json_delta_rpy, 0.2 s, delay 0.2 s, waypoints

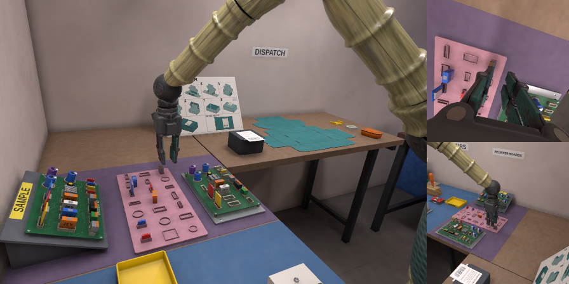R 775 -440 67, 0 1 -100, -91 -41 0, 26. Base. Camera 651 370 448, -3 -93 -37, -100 1 6

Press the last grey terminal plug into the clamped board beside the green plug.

{"arm": {"position": {"x": 24.8, "y": -9.7, "z": -12.8}, "rotation": {"roll": -0.3, "pitch": -0.4, "yaw": 0.6}}}
